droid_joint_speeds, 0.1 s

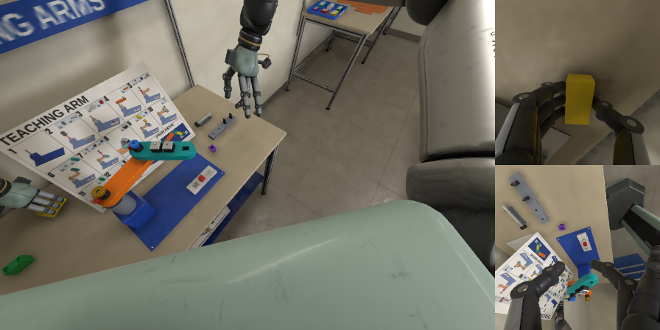R joints 114 25 -110 80 -69 43 -52, 578 -70 1114, -16 36 -92, -92 -40 0, 39, tips 0 -29 145, 23 102 129, 0 28 147, -23 102 129. L joints -65 129 -4 69 -19 35 9, 475 661 852, 0 1 -100, 35 94 1, 34, tips 0 28 145, 23 -24 146, 0 -24 146, -23 -24 147. Torso joints 772. Base. Camera 121 -13 1482, 49 -11 -86, -22 -98 0

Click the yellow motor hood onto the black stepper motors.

[0.00, 0.00, 0.00, 0.00, 0.00, 0.00, 0.00, 0.69, 0.000, 0.000, 0.000, 0.000, 0.000, 0.000, 0.000, 0.000, 0.000, 0.000, 0.000, 0.000, 0.00, 0.00, 0.00, 0.00, 0.00, 0.00, 0.00, 0.86, 0.000, -0.046, -0.023, 0.000, 0.021, -0.005, 0.000, 0.031, -0.005, 0.000, 0.022, -0.004, 0.000, 0.000, 0.000, 0.00]
